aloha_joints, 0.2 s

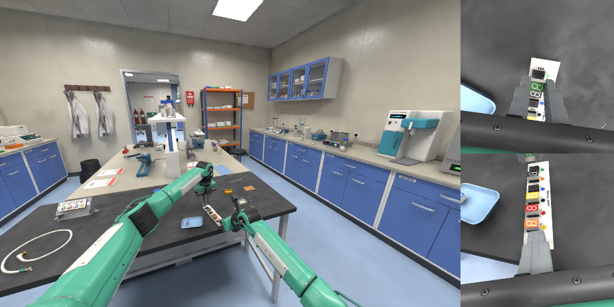R joints 60 -16 -59 54 -126 45 -12, 692 332 21, 34 75 -57, 91 -42 -1, 0. L joints 75 38 -57 48 -115 99 64, 761 466 41, 0 0 -100, 86 -52 0, 18. Torso joints 565. Camera 141 41 553, 87 39 -29, 41 -91 0
[1.313, 0.655, -0.997, 0.842, -2.002, 1.726, 1.119, 0.16, 1.050, -0.271, -1.033, 0.938, -2.203, 0.784, -0.208, 0.00, 0.565]

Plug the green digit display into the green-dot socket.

[1.308, 0.656, -0.998, 0.841, -2.004, 1.717, 1.118, 0.00, 1.050, -0.273, -1.035, 0.929, -2.201, 0.787, -0.211, 0.00, 0.565]
